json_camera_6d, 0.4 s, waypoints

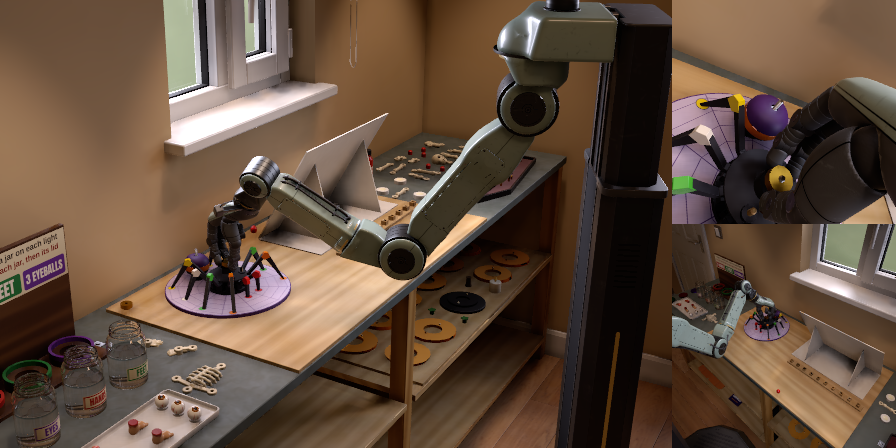R -248 81 2192, 0 93 38, -59 -30 75, 23, tips 20 34 149, 32 76 150, 8 76 150, -13 52 67. Base. Camera 979, 1 -93 -37
{"arm": {"position": [-0.248, 0.081, 2.192], "rotation": [-0.808, 0.223, -0.545, -0.589, -0.304, 0.749], "gripper": 0.023, "thumb": [0.020, 0.034, 0.149], "index": [0.032, 0.076, 0.150], "middle": [0.008, 0.076, 0.150], "ring": [-0.013, 0.052, 0.067]}, "base": [0.000, 0.000, 0.000]}

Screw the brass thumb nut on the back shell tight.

{"arm": {"position": [-0.247, 0.081, 2.194], "rotation": [-0.328, 0.348, -0.878, -0.945, -0.124, 0.303], "gripper": 0.028, "thumb": [0.020, 0.033, 0.149], "index": [0.031, 0.080, 0.150], "middle": [0.008, 0.079, 0.150], "ring": [-0.013, 0.048, 0.075]}, "base": [0.000, 0.000, 0.000]}
